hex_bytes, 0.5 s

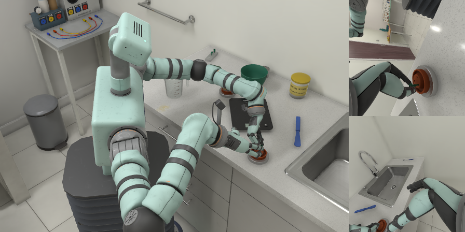R 185 735 772, 42 54 73, 72 30 -63, 81, tips 13 -10 103, 18 89 104, 3 90 105. L 292 974 991, 45 83 -32, 56 2 83, 1, tips 13 -30 104, 13 -51 105, 5 -37 58. Base. Camera 1031, -2 64 77, 100 4 0

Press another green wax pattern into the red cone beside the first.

8008008008008008000008008008008008008008008008007558136CE7F88017F5F6E7FA8178038007F2801800800800800800800
